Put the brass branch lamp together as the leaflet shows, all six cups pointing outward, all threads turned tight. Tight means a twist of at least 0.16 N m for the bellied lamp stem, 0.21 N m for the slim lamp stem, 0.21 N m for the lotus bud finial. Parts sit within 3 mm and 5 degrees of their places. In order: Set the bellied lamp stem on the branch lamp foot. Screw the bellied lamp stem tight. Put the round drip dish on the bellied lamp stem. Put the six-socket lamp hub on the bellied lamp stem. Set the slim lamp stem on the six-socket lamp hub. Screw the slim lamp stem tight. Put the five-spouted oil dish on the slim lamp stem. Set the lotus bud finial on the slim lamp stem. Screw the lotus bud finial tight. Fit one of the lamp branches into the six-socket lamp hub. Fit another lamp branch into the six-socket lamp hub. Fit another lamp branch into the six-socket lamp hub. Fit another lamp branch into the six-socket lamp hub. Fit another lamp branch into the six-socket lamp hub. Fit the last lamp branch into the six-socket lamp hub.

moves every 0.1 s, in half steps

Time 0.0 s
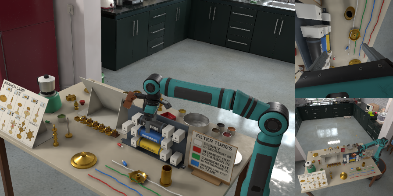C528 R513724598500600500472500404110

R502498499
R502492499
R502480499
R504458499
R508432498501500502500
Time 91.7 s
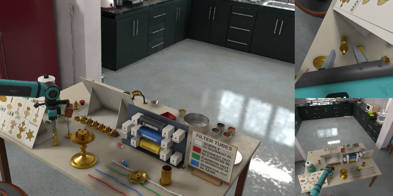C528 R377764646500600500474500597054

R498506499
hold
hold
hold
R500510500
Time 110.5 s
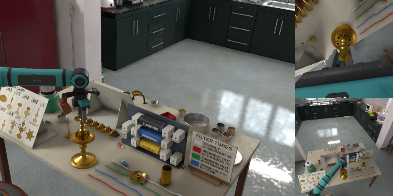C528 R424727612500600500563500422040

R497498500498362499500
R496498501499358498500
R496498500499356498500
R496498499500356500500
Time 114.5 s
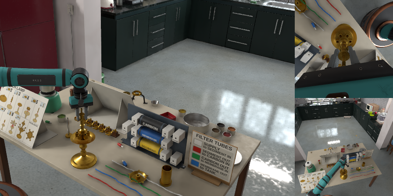C528 R424727612500600500405500469030

R497498501500644500500
R498498500500644500500
R498498500500646500500
R498498500500646500500
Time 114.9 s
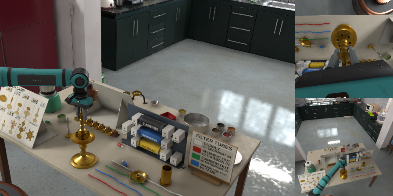C528 R424727612500600500412500547030

R498498501502646499500
R497498499502644499500
R497498500501644499500
R497498501500644500500
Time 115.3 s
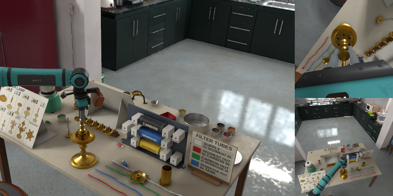C528 R424727612500600500472500596030

R497496501500644500500
R498496500500644500500
R498496500500646500500
R498496500502646500500
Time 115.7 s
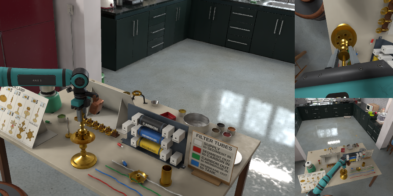C528 R424727612500600500549500587030

R498496501502646499500
R497496500502644499500
R497496500500644500500
R497496501500644500500
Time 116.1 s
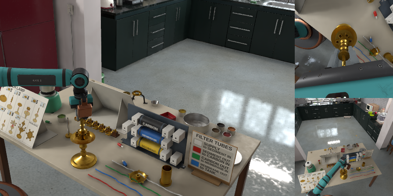C528 R424727612500600500597500526030

R498496499500644500500
R498496500500646500500
R498496500500646500500
R498496500500646500500
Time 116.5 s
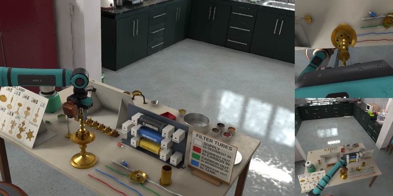C528 R424727612500600500586500449030

R498496501500638500500
R497496500500600500500
hold
R498496499500522500500
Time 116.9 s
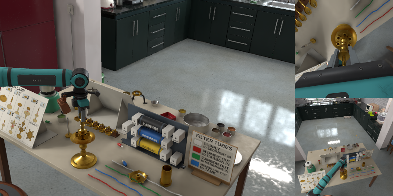C528 R424727612500600500549500413030

hold
hold
hold
R497496501500500500510
hold
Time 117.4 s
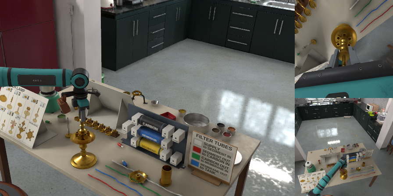C528 R424727612500600500547500412038

hold
hold
R498498499500478500500
R498498499501438498500
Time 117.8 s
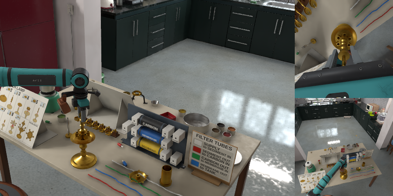C528 R424727612500600500552500415040

R498498499501398498500
R497498501500374500500
R497496500499364499500
R496496501499362498500
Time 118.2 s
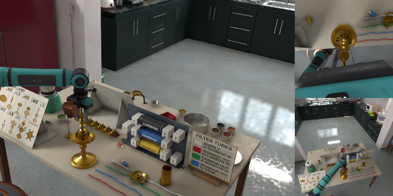C528 R424727612500600500594500465040

R496496500499360498500
R496498501500360500500
R498498500500360500500
R498498500500362500500
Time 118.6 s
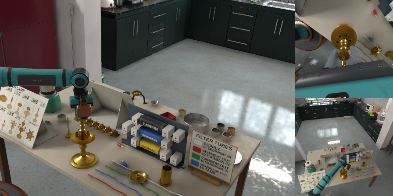C528 R424727612500600500592500540040

R498498499501362498500
R497498501501362498500
R497498500501360498500
R497496500500360500500
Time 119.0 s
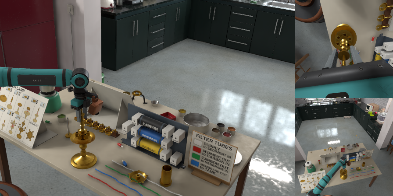C528 R424727612500600500538500592040

R497496499499360498500
R498496501499360498500
R496498500500360498500
R496498500500362500500
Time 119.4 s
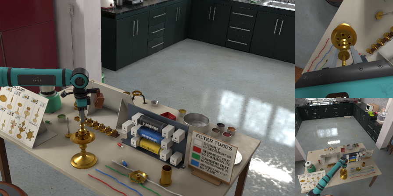C528 R424727612500600500463500593040

R496498499500362500500
R497498501500362500500
R497498500500360500500
R497498500500360500500
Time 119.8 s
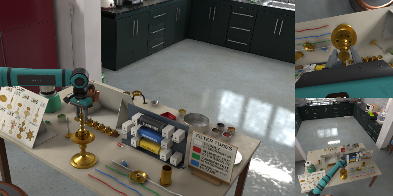C528 R424727612500600500409500541040

R497498499500384500500
R498496501500424500500
hold
hold
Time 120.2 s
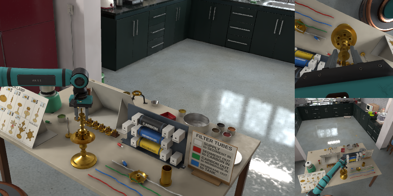C528 R424727612500600500400500500040

R498498500500498500485
hold
hold
hold
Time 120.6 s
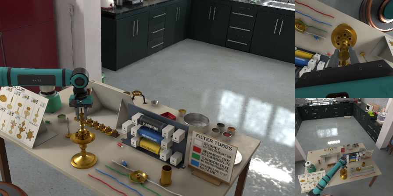C528 R424727612500600500400500500030

R498498500500524500500
R498498500500566500494
R498498500500606500500
R498498500500630500500
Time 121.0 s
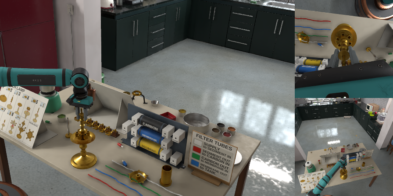C528 R424727612500600500406500535030

R498498499500638500500
R497498499500642500500
R497498500500644500500
R497498500500644500500
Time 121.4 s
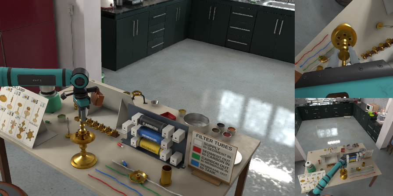C528 R424727612500600500458500591030

R497498501500644500500
R497498501500644500500
R498498500502644500500
R498498500502644500500
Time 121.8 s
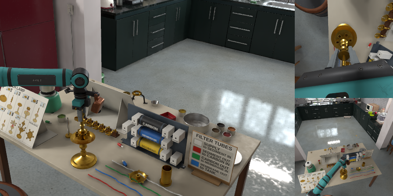C528 R424727612500600500535500594030

R498498501502632499500
R498498501502614499500
R497498500502598499500
R497498500500588500500
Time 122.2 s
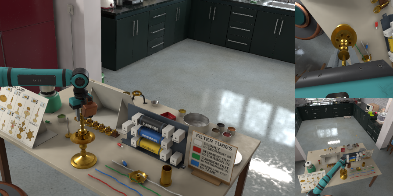C528 R424727612500600500583500555030

R497498500500572500500
R497498501500548500500
hold
hold
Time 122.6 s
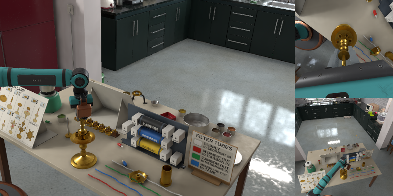C528 R424727612500600500595500532030

hold
hold
R498498499500516500500
R498498499500530500500
R498498499500530500500
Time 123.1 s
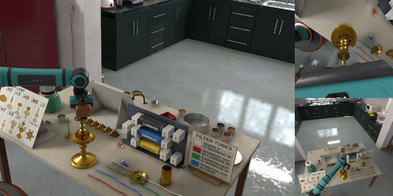C528 R424727612500600500597500526030

hold
hold
hold
hold
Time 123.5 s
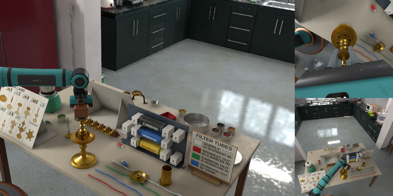C528 R424727612500600500598500519030

R498498502500504500521
hold
hold
hold
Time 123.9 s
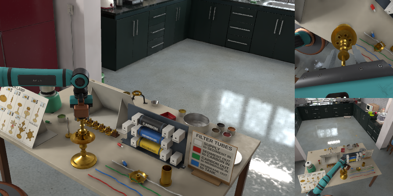C528 R424727612500600500598500518051

R496494499
R496480499
R498460500
R498430500
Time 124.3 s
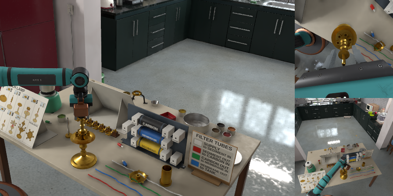C528 R424725612500600500598500517051

R498410500498498498500
R498412498496494497500
R499430494494490497500
R512464480491480494500
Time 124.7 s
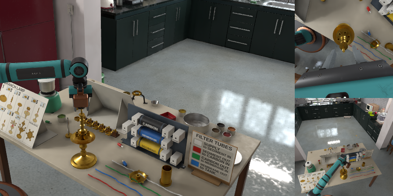C528 R424712612501600499598499520051

R528492463487468491497
R551518448485460486500
R572538441483456485500
R591558442482456483500
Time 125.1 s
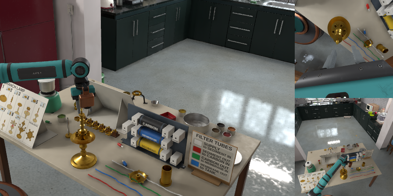C528 R431713605507599493592496538048

R604572448482454482496
R611584454483456480500
R613590459482456478500
R613594462483456479500
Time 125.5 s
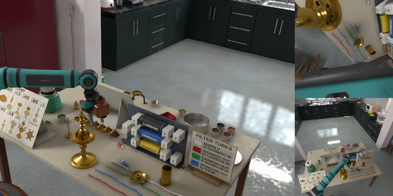C528 R448726597519597487580493560044

R610598463484456478500
R606600465484456479500
R604604465486456478497
R599606467484456477500
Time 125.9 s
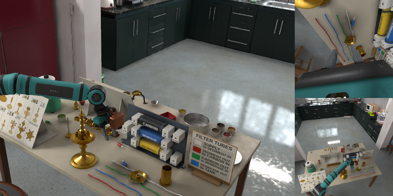C528 R466742592533593485562491578043

R598608466486454476500
R595608468484454474500
R592610470484454474500
R591610471485456474500
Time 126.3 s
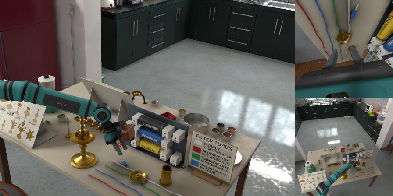C528 R482759586547587487539492591041

R588610473483456477500
R585604476485458476500
R577598480485462477500
R562580484488468482500
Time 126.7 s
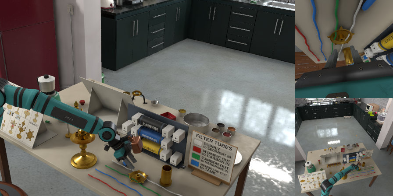C528 R496776582560580493516496599041

R545558488491476485500
R525534493495486491500
R512514495
hold
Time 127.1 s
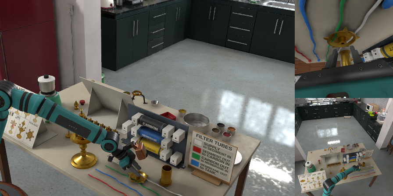C528 R502784581565576496506500600041

hold
hold
hold
R496510502
R494524502
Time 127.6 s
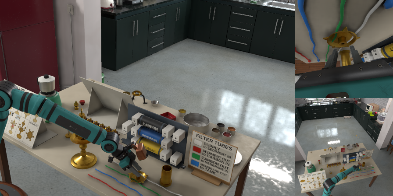C528 R502785581565576496506500600041

R494536502
R494538502
R496526502
R496512500
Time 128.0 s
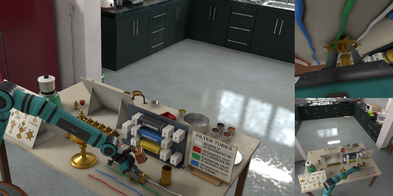C528 R501791581565576496506500600041

R498502500
R498498500500500500460
R498498500
hold
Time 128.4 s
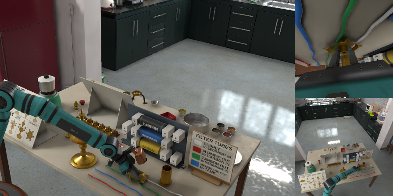C528 R501791581565576496506500600026

hold
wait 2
R498480500
R496460500
R488428505500496500500
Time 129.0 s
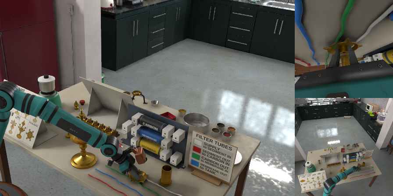C528 R501790581565576496506500600026

R474402508500494500500
R457380514502492500500
R443370519502492500500
R433366522502492500500
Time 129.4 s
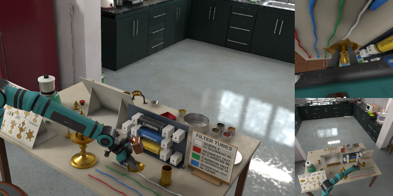C528 R496774583565576499502499600026

R425368524502494502500
R420372525502494502500
R416374528502494502500
R414376530502492502500
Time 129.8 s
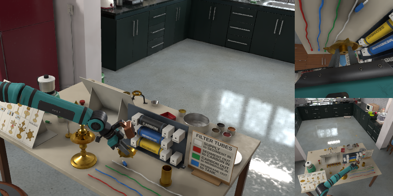C528 R484754587564576502499498600026

R414376531500492502500
R413376530500492500500
R411378533500494500500
R410380536502494500500
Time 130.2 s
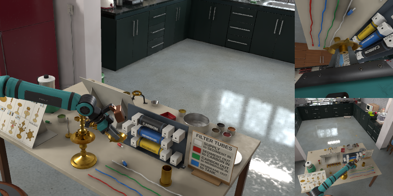C528 R471735591564577505495498600026

R408382539502494500500
R407384541502494500500
R405388544500494500500
R400394549
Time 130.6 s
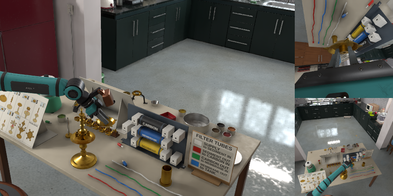C528 R457717598563577507492497600026

R395400551500496500500
R389414554500496498500
R382434555498494498500
R384462553498494498500
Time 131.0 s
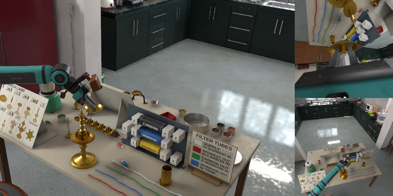C528 R440703606564577508489498599026

R394488547496494498500
R424514534498494498500
R453530518498496498500
R479528509
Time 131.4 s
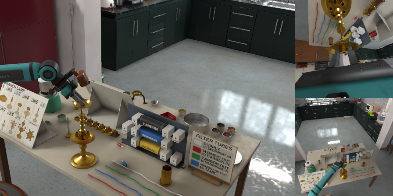C528 R426703612565576509486500599026

hold
hold
hold
hold
R496504497
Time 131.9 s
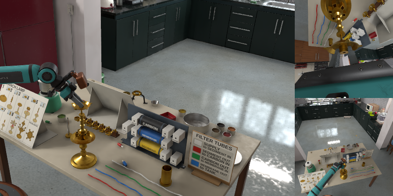C528 R426706613565576509486500599026

R496512497
R496518497
R498522498
R498530498
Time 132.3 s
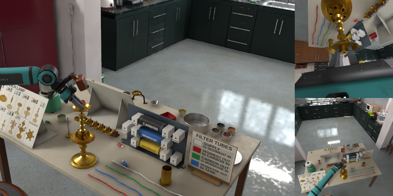C528 R425709613565576509486500599026

R498538500
R496540499
R496534499
R496520499
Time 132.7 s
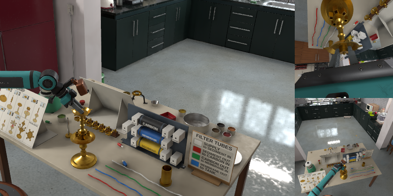C528 R425715613565576509486500599026

hold
hold
R498498500
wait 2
R498500500500500502516
hold
